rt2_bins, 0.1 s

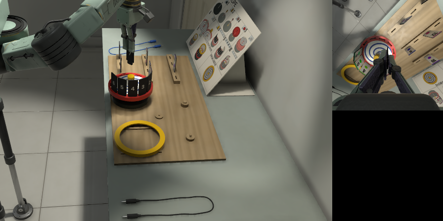R 614 21 191, 1 0 -100, 67 74 1, 2. Base. Camera 510 -1135 826, 17 77 -61, 99 -15 9

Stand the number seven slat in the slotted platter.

0 119 120 129 128 128 96 255 128 128 128
